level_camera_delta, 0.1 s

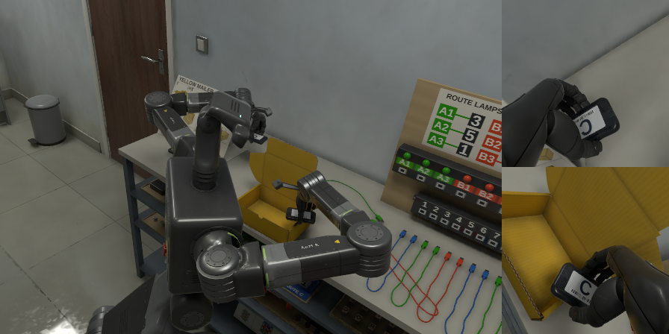R 224 846 1036, 1 100 1, 15 -1 99, 52, tips 14 10 124, 21 77 125, 4 78 126, -13 76 121, -28 74 109. L 76 784 1448, 1 100 1, -50 2 -86, 52, tips 14 -8 124, 21 -75 125, 4 -76 125, -13 -76 121, -27 -72 109. Base. Camera 1805, 4 54 84, 100 -7 0

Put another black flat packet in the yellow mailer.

R475501524500520500485t500527496i500487498m500492498r500497500l500500500 L500500501499500500485t500473496i499514497m500507498r500504499l500500500 B500500500
